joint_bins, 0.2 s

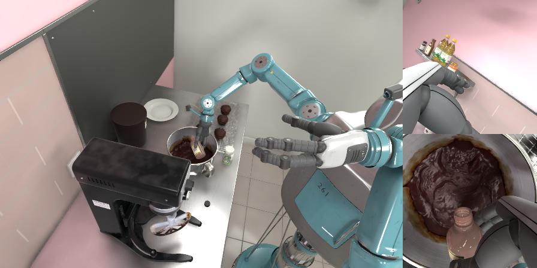R joints 49 100 -90 88 136 -46 101, 297 -537 171, 63 62 -46, -43 -21 -88, 40, tips 15 17 124, 21 72 125, 4 73 126. L joints 92 -5 -29 107 21 -102 108, 436 -57 777, 45 -86 -23, -89 -42 -17, 96, tips 15 12 123, 21 -106 124, 4 -106 125. Torso joints 501. Camera 715 150 1076, -37 -60 -71, -89 46 8

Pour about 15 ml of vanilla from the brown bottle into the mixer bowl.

131 123 123 114 150 113 111 68 129 129 128 128 128 128 128 128 128 128 128 128 128 128 128 128 255 128 128 128 128 128 128 128 128 128 128
